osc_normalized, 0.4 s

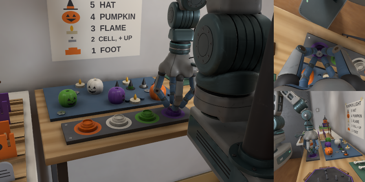R 317 163 47, 0 0 -100, 20 98 0, 25, tips 0 -22 158, 22 0 157, 0 22 157, -22 0 157. Camera -353 440 377, 90 -21 -38, -21 -98 4

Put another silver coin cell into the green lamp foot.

[0.001, -0.002, 0.103, 0.000, 0.000, 0.000, 0.67, 0.000, 0.000, 0.000, 0.000, 0.000, 0.000, 0.000, 0.000, 0.000, 0.000, 0.000, 0.000]
